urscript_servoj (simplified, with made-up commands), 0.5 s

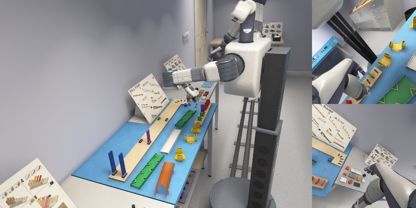R joints -7 146 -40 123 60 9 70, 409 -473 334, 0 0 -100, 100 0 0, 96, tips 15 -12 123, 21 106 124, 4 106 125, -13 107 122, -28 104 102. L joints 76 2 -102 73 -66 90 63, 398 -46 137, 0 1 -100, 99 -12 0, 23, tips 15 -21 124, 15 -74 126, 6 -43 74, -10 -40 66, -22 -39 59. Torso joints 790. Base. Camera -291 1254 842, 56 -71 -42, -81 -58 -9
right: servoj([-0.1207, 2.5538, -0.6962, 2.1400, 1.0527, 0.1597, 1.2240])
right: rq_move(0)
right: set_thumb([0.015, -0.012, 0.123])
right: set_index([0.021, 0.106, 0.124])
right: set_middle([0.004, 0.106, 0.125])
right: set_ring([-0.013, 0.107, 0.122])
right: set_little([-0.028, 0.104, 0.102])
left: servoj([1.3251, 0.0300, -1.7845, 1.2776, -1.1603, 1.5790, 1.0979])
left: rq_move(195)
left: set_thumb([0.015, -0.021, 0.124])
left: set_index([0.015, -0.074, 0.126])
left: set_middle([0.006, -0.043, 0.074])
left: set_ring([-0.010, -0.040, 0.066])
left: set_little([-0.022, -0.039, 0.059])
set_torso([0.790])
set_base([0.000, 0.000, 0.0000])

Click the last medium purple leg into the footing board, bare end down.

right: servoj([-0.1191, 2.5502, -0.6958, 2.1406, 1.0527, 0.1568, 1.2219])
left: servoj([1.1796, -0.1243, -1.6467, 1.1469, -1.2711, 1.4658, 1.4107])
left: set_index([0.015, -0.073, 0.126])
left: set_middle([0.006, -0.044, 0.073])
left: set_little([-0.021, -0.039, 0.059])
set_base([0.000, 0.000, 0.0002])
